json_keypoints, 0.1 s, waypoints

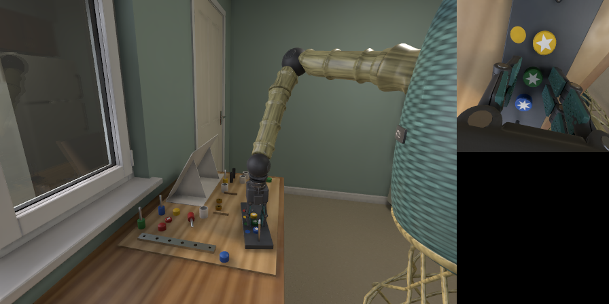R 551 -226 50, 0 0 -100, -91 -42 0, 44. Base. Camera 331 539 563, 39 -88 -28, -91 -41 1
{"arm": {"points": [550.9, -225.2, 170.2, 580.6, -212.2, 50.3, 522.2, -238.9, 50.2]}, "base": [0.0, 0.0, 0.000]}

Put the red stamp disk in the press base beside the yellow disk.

{"arm": {"points": [553.4, -224.2, 184.5, 583.1, -211.6, 64.5, 524.4, -237.8, 64.5]}, "base": [0.0, 0.0, -0.001]}
